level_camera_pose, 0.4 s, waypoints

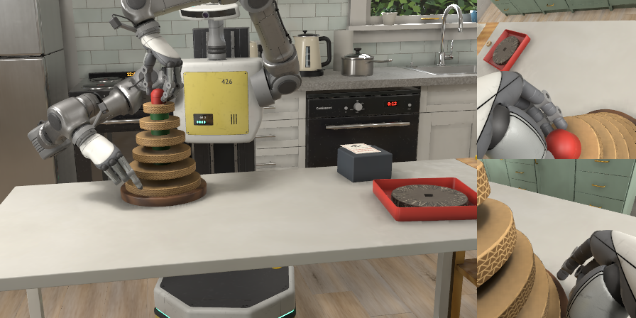R -280 400 1340, 50 82 28, 46 3 -89, 51, tips 11 5 134, 16 97 135, 7 47 80, -11 43 71. L -210 190 1402, -19 97 11, -88 -22 42, 35, tips 14 -23 134, 26 -74 135, 6 -75 136, -11 -43 71. Base. Camera 1240, -1 25 97, 100 2 0
R430600585550582528546503411051t500500500i500500500m500500500r500500500 L448548601481597511412478542035t500500500i500500500m500500500r500500500 B500500500

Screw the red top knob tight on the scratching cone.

R430601585550582527546501411050t500502501 L447548600485597517430477568017t503473493i498511497m500510496r500500497
